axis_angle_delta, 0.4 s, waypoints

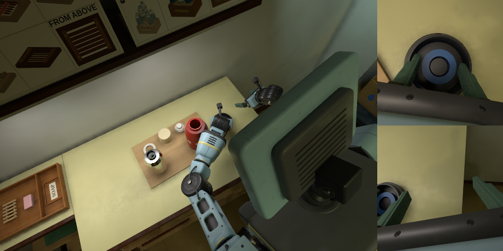R 577 -318 888, 65 5 -76, 8 -100 0, 110. L 578 -159 824, 34 -42 -84, -77 -64 0, 66. Base. Camera 177 263 1853, 43 -23 -87, -62 -78 -10

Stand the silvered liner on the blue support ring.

right position: 0.2 4.2 2.8; rotation: 0.09 -0.29 0.95 3.5
left position: -0.7 0.4 3.6; rotation: -0.02 -0.12 0.99 1.0
base: 0.0 0.0 0.0
